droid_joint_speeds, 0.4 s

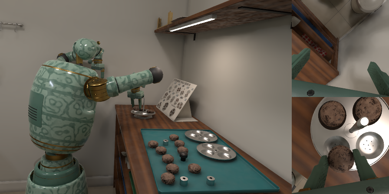R joints 125 28 -108 107 -114 83 39, 547 -82 81, 24 6 -97, 28 -96 1, 46. L joints 144 57 -99 114 164 -128 105, 445 263 240, 0 0 -100, 0 100 0, 110. Torso joints 182. Base. Camera -511 -1144 450, 72 67 -19, 69 -72 6

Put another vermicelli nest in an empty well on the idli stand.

[-0.13, -0.11, -0.03, -0.14, -0.07, -0.08, 0.03, 0.61, 0.00, 0.00, 0.00, 0.00, 0.00, 0.00, 0.00, 0.00, 0.000, 0.000, 0.000, 0.000]
